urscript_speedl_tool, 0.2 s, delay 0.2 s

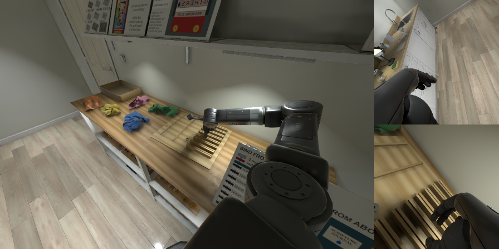R 119 525 566, 0 100 0, 25 0 97, 29, tips 15 25 124, 24 68 125, 6 69 125, -10 40 66, -22 39 59. L -473 275 -139, 0 100 0, 96 0 -29, 96, tips 15 12 123, 21 -106 124, 4 -106 125, -13 -107 122, -28 -104 102. Base. Head -43 39. Camera 619, 0 62 78, 100 0 0

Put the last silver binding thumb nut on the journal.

speedl(in_tool([0.144, -0.024, 0.015, 0.00, 0.00, 0.70]), a=5) # right
rq_move(181) # right
set_thumb([0.000, 0.000, 0.000]) # right
set_index([0.000, 0.000, 0.000]) # right
set_middle([0.000, 0.000, 0.000]) # right
set_ring([0.000, 0.000, 0.000]) # right
set_little([0.000, 0.000, 0.000]) # right
speedl(in_tool([0.000, 0.000, 0.000, 0.00, 0.00, 0.00]), a=5) # left
rq_move(0) # left
set_thumb([0.000, 0.000, 0.000]) # left
set_index([0.000, 0.000, 0.000]) # left
set_middle([0.000, 0.000, 0.000]) # left
set_ring([0.000, 0.000, 0.000]) # left
set_little([0.000, 0.000, 0.000]) # left
set_base([0.000, 0.000, 0.00])
set_head([0.00, 0.00])
